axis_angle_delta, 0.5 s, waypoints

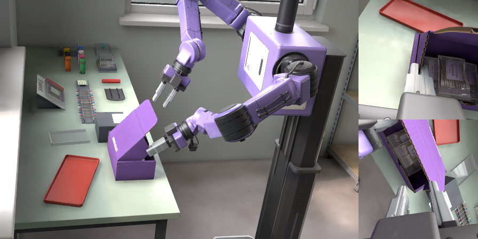R 444 -26 241, 47 8 -88, 88 -18 45, 33. L 486 103 112, 84 5 -54, 7 -100 1, 2. Base. Camera 754 1572 1011, -21 -86 -46, -98 18 11

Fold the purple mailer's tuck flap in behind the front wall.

right position: 2.0 2.1 -2.3; rotation: -0.64 0.23 0.73 14.0; gripper: 2.8
left position: 0.0 0.0 0.0; rotation: -0.93 -0.37 -0.04 0.2; gripper: 0.3
base: 0.0 0.0 0.0
